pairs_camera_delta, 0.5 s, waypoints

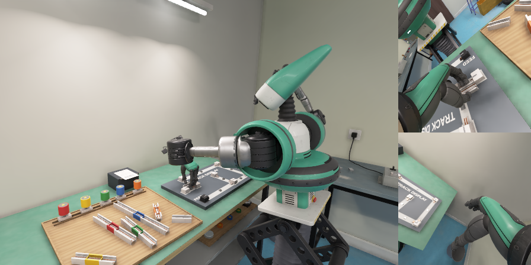R 392 -177 1287, -3 98 21, -75 -16 64, 96, tips 15 -12 123, 21 106 124, 4 106 125, -13 107 122, -28 104 102. L -56 259 1094, -4 98 21, -75 -17 63, 21, tips 15 -30 123, 23 -66 125, 7 -66 124, -10 -40 64, -21 -39 58. Base. Camera 1351, 3 -98 -21

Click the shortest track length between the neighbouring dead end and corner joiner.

R: position x=+0 y=+0 z=+0 | L: position x=-5 y=+22 z=+8 grip=+8 thumb thumb_x=+0 thumb_y=+5 thumb_z=+2 index index_x=+0 index_y=-2 index_z=+1 middle middle_x=+0 middle_y=-2 middle_z=+1 ring ring_x=+0 ring_y=+0 ring_z=+1 little little_x=+0 little_y=+0 little_z=+1 | base forward=+0 left=+0 turn_left=+0.0
